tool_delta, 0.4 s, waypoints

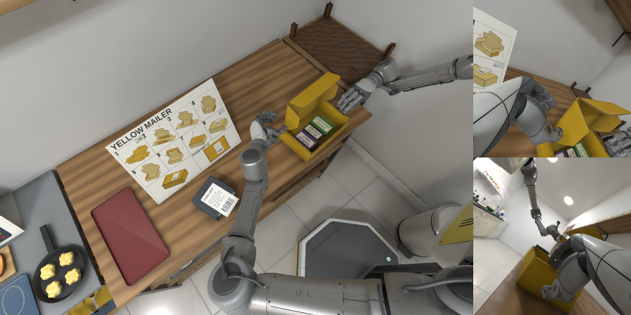R 412 847 609, -58 71 -41, -56 -71 -42, 44, tips 13 19 134, 25 82 136, 6 76 135, -11 84 132. L 115 740 490, 75 43 50, 57 -3 -82, 44, tips 14 -20 134, 24 -80 136, 6 -81 135, -11 -80 132. Base. Camera 916, -4 90 43, 100 5 0

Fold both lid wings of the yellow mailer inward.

R498491500502507495499t500500500i499500500m500500500 L541495467498466498488t501494500i500506500m500507500r500506500 B500500500
